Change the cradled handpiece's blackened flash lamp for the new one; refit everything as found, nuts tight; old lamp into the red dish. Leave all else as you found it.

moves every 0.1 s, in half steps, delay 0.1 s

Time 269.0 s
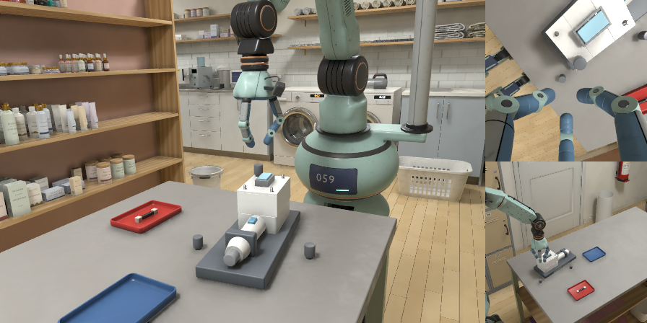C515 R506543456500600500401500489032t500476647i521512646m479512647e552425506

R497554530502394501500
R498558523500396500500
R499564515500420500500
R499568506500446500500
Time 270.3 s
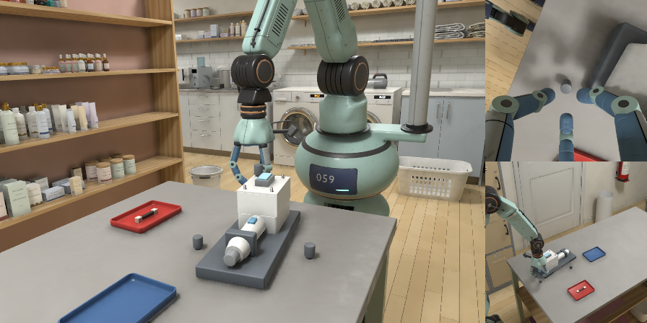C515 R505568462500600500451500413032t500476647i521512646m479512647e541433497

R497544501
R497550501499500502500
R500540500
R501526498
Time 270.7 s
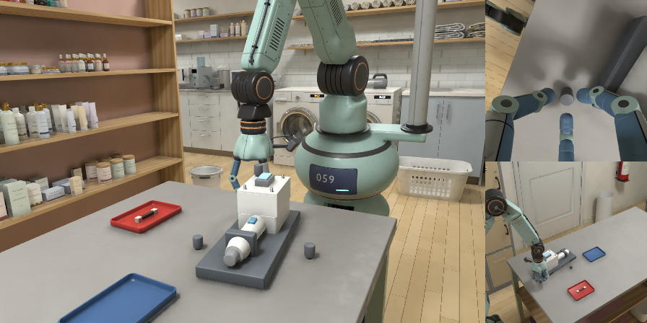C515 R505576462500600500451500413032t500476647i521512646m479512647e537438492

R500514500
hold
hold
Rt500505500i497498501m504497500
hold
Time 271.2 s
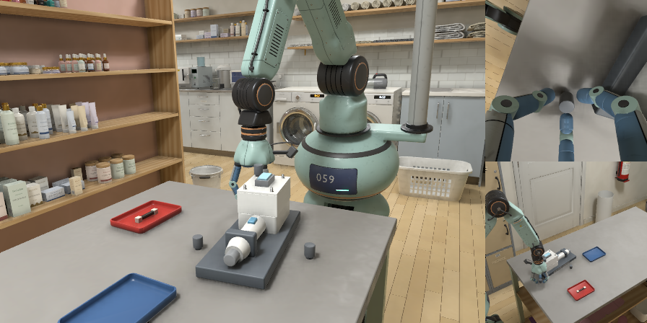C515 R505580462500600500451500413032t500476647i521512646m479512647e535440490

Rt500505500i496498500m504497500
Rt500505500i495497500m504497500
Rt500501499i498499499m501499499
Rt500505498i493496497m506497497
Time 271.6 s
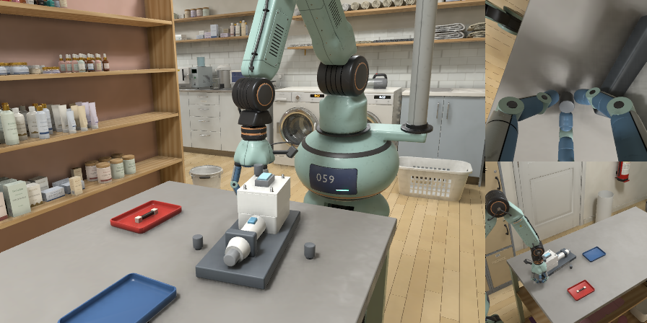C515 R505580462500600500451500413022t500482647i517509647m484509647e535440490

Rt500502500i497499500m502499500
Rt500505499i494497498m506497498
Rt500509496i489494494m511494494
Rt500512493i484491490m516491490
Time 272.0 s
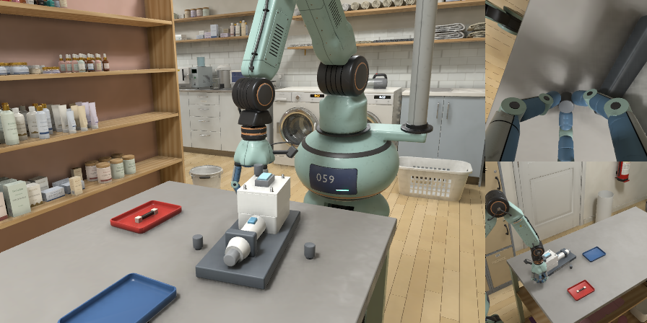C515 R505580462500600500451500413017t500484646i514508647m485508646e535440490

Rt500511494m515492491
hold
hold
R500476500500488500500
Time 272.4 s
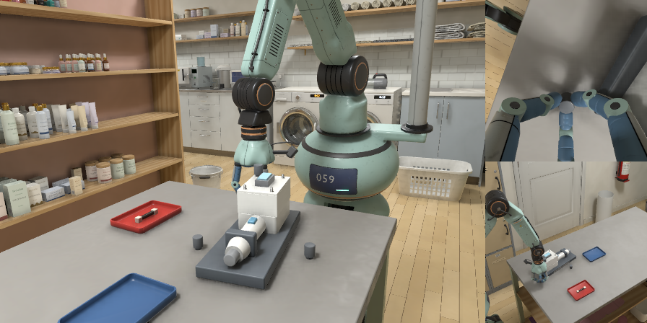C515 R505580462500600500451500413014t500485645i513508646m487507645e535440490

R500452500502470501500
R503438499502436501500
R504432495500402500500
R505430489501388498500
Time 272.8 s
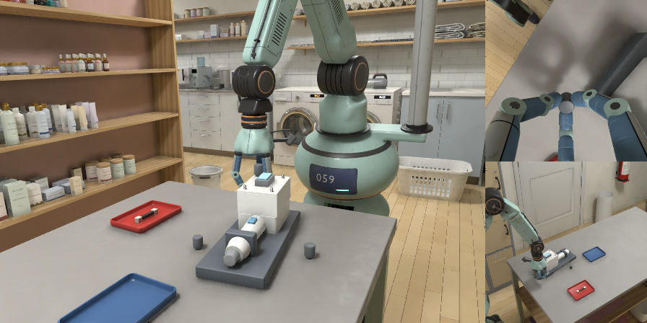C515 R505571462499600500474500403014t500485645i513508646m487507645e540435495

R507430486503386499500
R511434481502386501500
R517436475500384500500
R524444465501384498500
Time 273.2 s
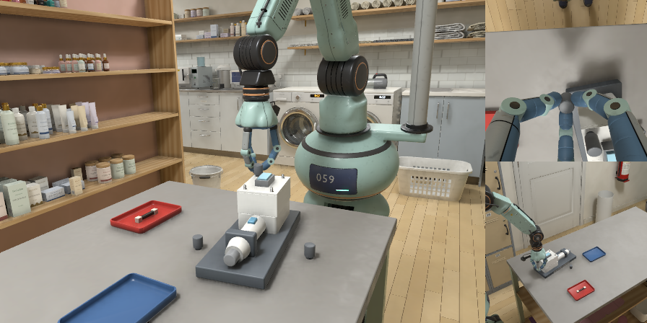C515 R507556459499600500556501417014t500485645i513508646m487507645e547428502

R528454456503386499500
R530464448500386500500
R534474443500386500500
R534488443500388500500
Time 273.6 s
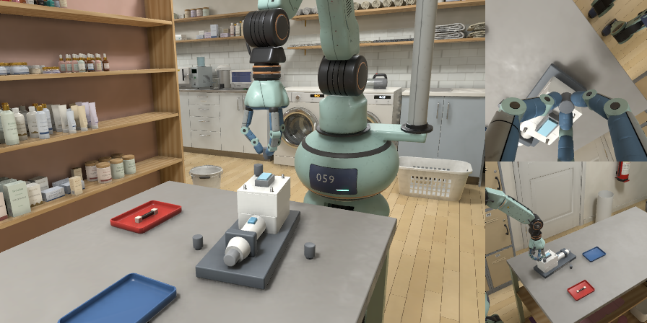C515 R513545450500600501599500489014t500485645i513508646m487507645e553426503

R533504447500396500500
R522522464501416498500
R511530483500440500500
R503522495498468499500
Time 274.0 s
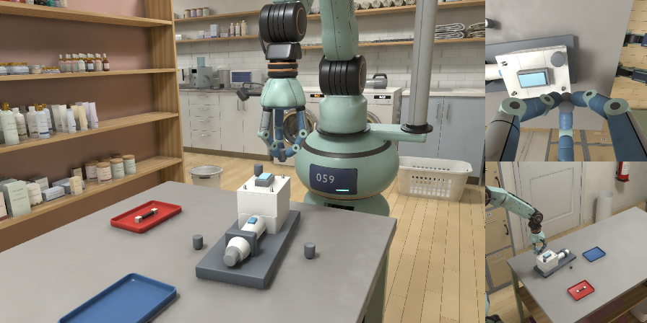C515 R519546440500600501580500561014t500485645i513508646m487507645e553428498

hold
hold
hold
R498510499
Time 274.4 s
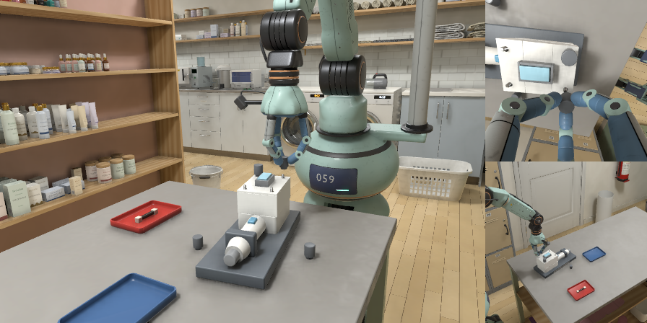C515 R520548439500600500570500571014t500485645i513508646m487507645e552429497

R496520498
R498522499
R500518500
R500510500
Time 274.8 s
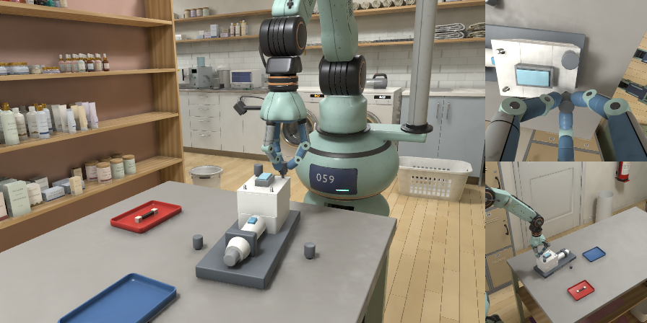C515 R519552439500600500570500571014t500485645i513508646m487507645e551430495

hold
hold
R499502502500524500500
R499502502500552500500
